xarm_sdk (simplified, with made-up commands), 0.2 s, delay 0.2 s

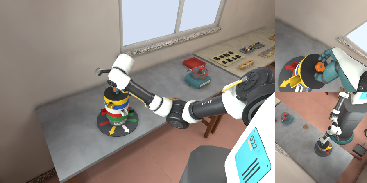R 504 -444 242, 0 0 -100, 56 -83 0, 44, tips 15 17 124, 24 76 126, 6 77 125, -10 40 66, -21 39 60. Base. Camera 254 218 790, 15 -76 -63, -97 -22 3
arm.set_servo_cartesian([503.6, -444.0, 241.8, 179.8, 0.1, 34.1])
arm.set_gripper_position(392)
arm.move_thumb(14.8, 17.1, 124.1)
arm.move_index(23.9, 76.2, 125.6)
arm.move_middle(6.5, 76.6, 125.4)
arm.move_ring(-10.0, 40.2, 65.9)
arm.move_little(-21.1, 39.4, 59.8)
base.move(0.0, 0.0, 0.0)

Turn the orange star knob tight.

arm.set_servo_cartesian([503.6, -444.0, 256.8, 179.8, 0.1, 34.1])
arm.set_gripper_position(393)
arm.move_thumb(14.9, 17.0, 124.1)
arm.move_index(23.9, 76.9, 125.1)
arm.move_middle(6.6, 76.4, 125.4)
arm.move_ring(-10.0, 40.2, 65.2)
arm.move_little(-21.6, 39.5, 59.0)
